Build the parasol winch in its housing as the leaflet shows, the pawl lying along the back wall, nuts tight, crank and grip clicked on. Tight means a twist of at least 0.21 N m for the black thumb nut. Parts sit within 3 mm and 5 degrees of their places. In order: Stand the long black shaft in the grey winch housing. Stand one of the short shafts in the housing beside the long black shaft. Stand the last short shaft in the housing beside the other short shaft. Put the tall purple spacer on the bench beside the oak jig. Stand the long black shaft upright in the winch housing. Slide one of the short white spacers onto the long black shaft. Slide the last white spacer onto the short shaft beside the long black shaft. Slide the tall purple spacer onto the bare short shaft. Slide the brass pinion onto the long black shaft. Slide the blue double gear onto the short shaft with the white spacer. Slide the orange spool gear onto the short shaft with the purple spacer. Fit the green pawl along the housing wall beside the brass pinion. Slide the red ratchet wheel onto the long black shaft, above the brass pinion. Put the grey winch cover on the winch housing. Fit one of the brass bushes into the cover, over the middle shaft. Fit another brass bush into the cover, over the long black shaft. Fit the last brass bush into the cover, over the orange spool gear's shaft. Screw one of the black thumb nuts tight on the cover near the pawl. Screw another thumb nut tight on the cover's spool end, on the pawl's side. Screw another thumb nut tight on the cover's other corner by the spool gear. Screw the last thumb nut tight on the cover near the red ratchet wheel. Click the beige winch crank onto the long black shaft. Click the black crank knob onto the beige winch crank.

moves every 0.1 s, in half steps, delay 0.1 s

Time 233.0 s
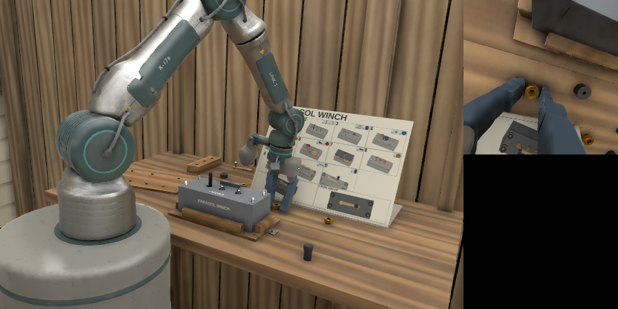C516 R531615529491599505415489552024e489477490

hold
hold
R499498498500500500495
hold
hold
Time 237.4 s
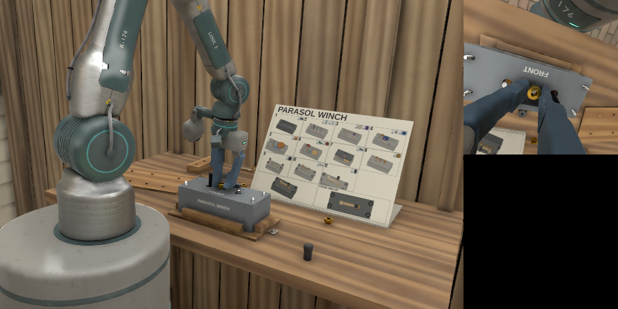C516 R493594511491599506415489552023e456454469

R497506500500500500510
R499502498500500500505
hold
R499498498
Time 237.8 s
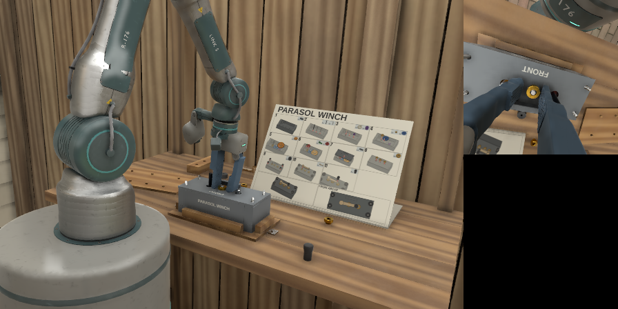C516 R493596511491599505415489552033e457455470

hold
hold
R497480500
R498462501
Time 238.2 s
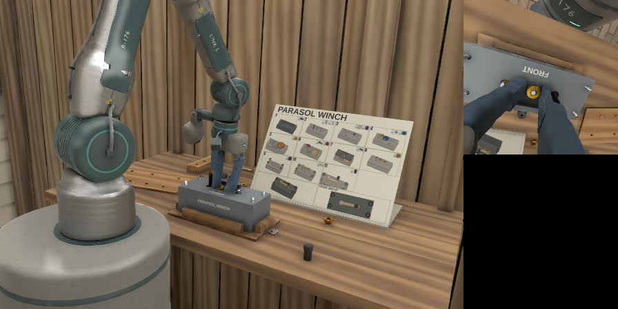C516 R493595511491599505415489552028e457455470

R510454500500502500500
R530460499500506500504
R564482500500512500500
R592504500500518500500
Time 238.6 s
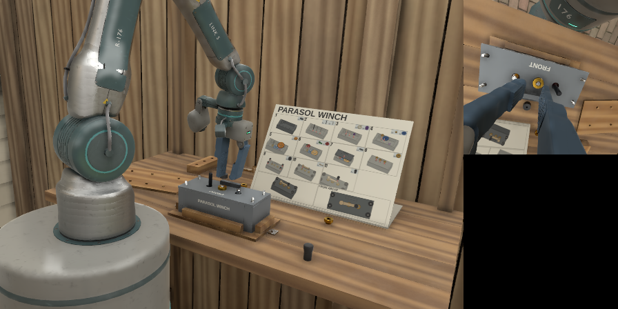C516 R498587511491599506417489555028e453453465

R607516499500522500500
R611516498499522498500
R611516498500522497500
R610520499500522497500
